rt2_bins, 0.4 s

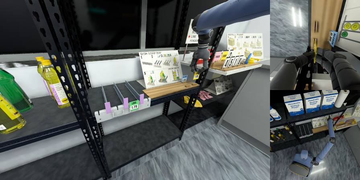R 957 -297 126, 12 -16 -98, 79 61 0, 0, tips 0 -10 177, 15 10 178, -15 10 178. Base. Head 14 29. Camera 144 19 348, 85 22 -48, 25 -97 0

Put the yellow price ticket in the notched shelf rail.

0 105 156 130 128 128 128 255 128 128 128 128 128 128 128 128 128 128 128 128 128 128
